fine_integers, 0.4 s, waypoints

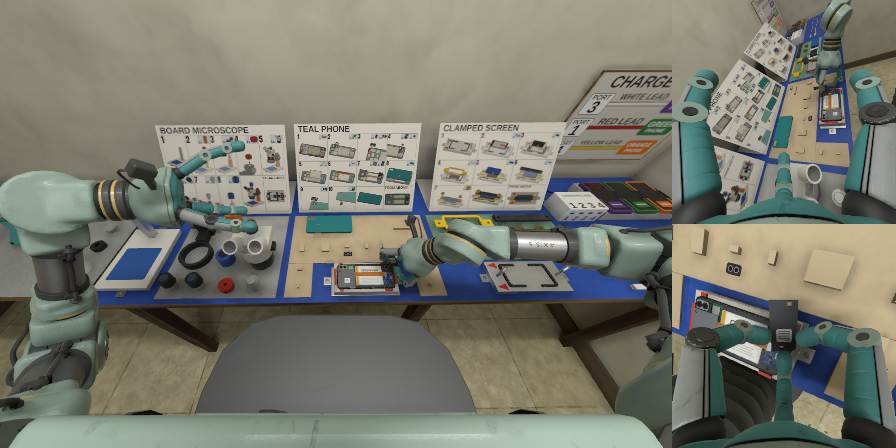R 431 -161 50, 32 36 -88, -19 -88 -43, 24, tips 0 -23 133, 18 12 132, -13 8 130. L 405 168 331, 36 -90 -26, -93 -38 3, 142, tips 0 82 147, 71 -41 147, -71 -41 147. Base. Head 0 49. Camera 102 0 599, 66 0 -75, 0 -100 0
43057,-16067,5040,-26739,3632,-3928,2444,0,-2348,13286,1838,1196,13216,-1300,796,12980,40456,16764,33140,17179,-11270,12967,14210,0,8201,14657,7109,-4104,14653,-7108,-4105,14653,0,0,0,-15,8504

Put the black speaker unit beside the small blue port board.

38858,-15061,4040,-30155,7909,-156,1005,0,-1798,12969,1327,417,12790,-1128,621,12825,40410,16816,33147,17170,-11272,12982,14210,0,8202,14656,7110,-4105,14652,-7110,-4106,14652,39,-33,-2,-39,8484
